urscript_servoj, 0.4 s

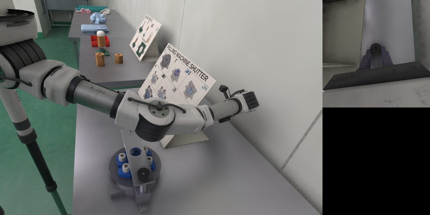R joints 30 73 -79 51 -68 87 -90, 862 87 22, -20 64 -74, 96 29 0, 29. Torso joints 686. Base. Camera 462 -500 503, 25 79 -56, 97 -24 8
servoj([0.5244, 1.2731, -1.3835, 0.8820, -1.1793, 1.5113, -1.5722])
rq_move(189)
set_torso([0.686])
set_base([0.000, 0.000, 0.0000])

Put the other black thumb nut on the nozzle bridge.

servoj([0.5470, 1.3231, -1.3671, 0.9462, -1.1646, 1.5263, -1.4783])
rq_move(254)
